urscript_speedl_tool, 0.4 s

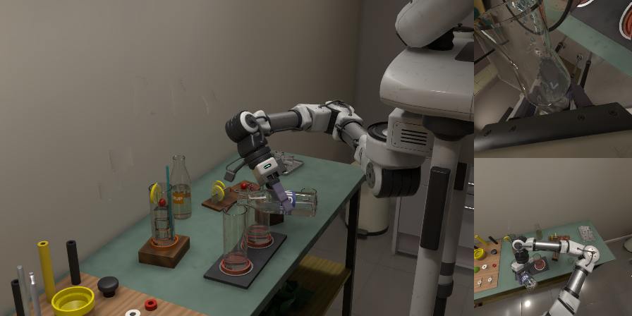R 111 671 1286, 46 79 -41, -8 50 86, 58. Base. Camera 1701, 0 39 92, 100 1 0

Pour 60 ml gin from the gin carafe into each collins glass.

speedl(in_tool([-0.008, -0.012, -0.021, 0.07, -0.22, 0.11]), a=5)
rq_move(143)
set_base([0.000, 0.000, 0.000])
